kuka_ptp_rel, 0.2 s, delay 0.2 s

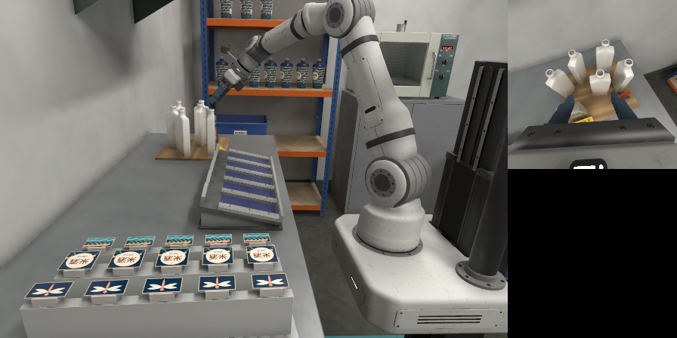R joints 56 24 85 39 45 -62, 513 -502 196, 64 -17 -75, -27 -96 -2, 69. Torso joints 378. Base. Camera 427 712 383, -4 -94 -35, -100 4 2

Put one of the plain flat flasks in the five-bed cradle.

PTP_REL {A1 0.01, A2 1.27, A3 -1.33, A4 -0.26, A5 0.25, A6 -0.45}
